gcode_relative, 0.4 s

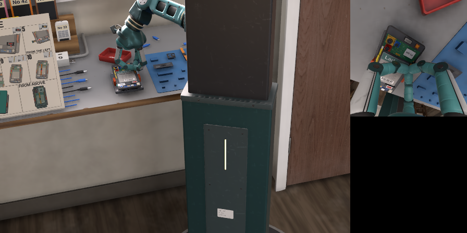R 233 394 30, 0 0 -100, 49 -87 0, 0, tips 0 -8 137, 7 4 137, -8 4 137. Base. Camera -1395 -237 979, 80 24 -55, 26 -96 -5

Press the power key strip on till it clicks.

G91 G1 X0.0 Y-0.3 Z-4.9
M100 (thumb) 0.0 0.9 -0.4
M100 (index) -0.7 -1.1 -0.3
M100 (middle) 0.7 -1.1 -0.2
